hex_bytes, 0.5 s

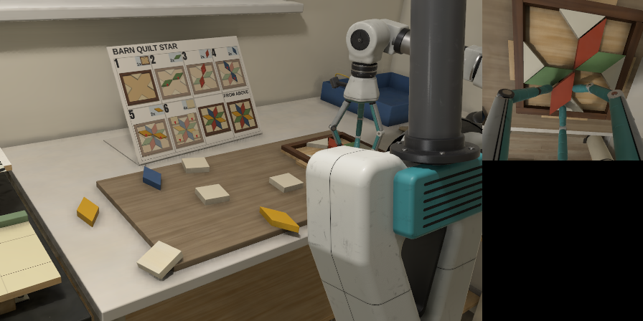R 324 480 1139, 7 100 -1, 97 -7 22, 44, tips 0 -29 200, 25 14 200, -24 14 200. Base. Camera 1316, 3 41 91, 100 -7 0

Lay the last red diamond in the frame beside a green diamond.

8067E781889D8527FFD4C800800800800800800800800800800800800
